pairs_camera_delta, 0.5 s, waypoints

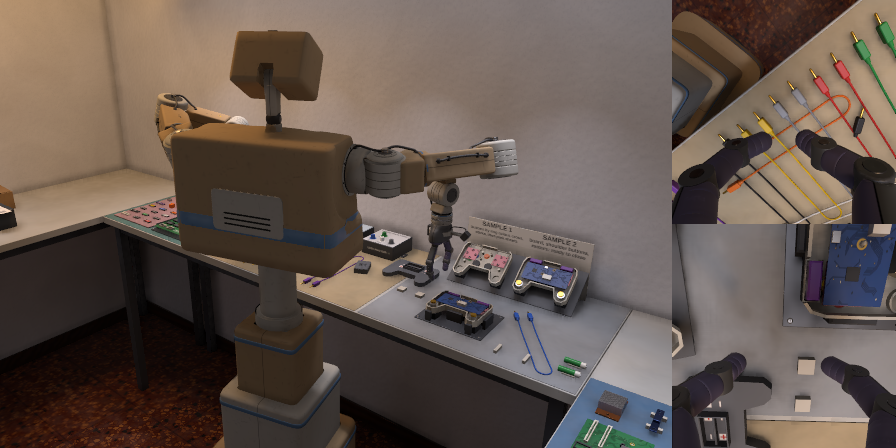R 297 135 1667, 1 94 34, -63 27 -73, 60, tips 0 -39 146, 0 38 147. L -307 -7 1889, 0 94 35, -28 -34 90, 18, tips 0 18 146, 0 -17 146. Base. Camera 793, 0 -94 -35

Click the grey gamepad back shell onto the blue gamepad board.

R: position x=-46 y=-36 z=+142 rotation rx=+0.4 ry=-0.1 rz=+0.0 grip=+1 thumb thumb_x=+0 thumb_y=+0 thumb_z=+0 index index_x=+0 index_y=+1 index_z=+0 | L: position x=-1 y=+0 z=+1 rotation rx=-0.1 ry=+0.0 rz=-0.1 grip=-1 thumb thumb_x=+0 thumb_y=+0 thumb_z=+0 index index_x=+0 index_y=+1 index_z=+0 | base forward=+0 left=+0 turn_left=+0.0
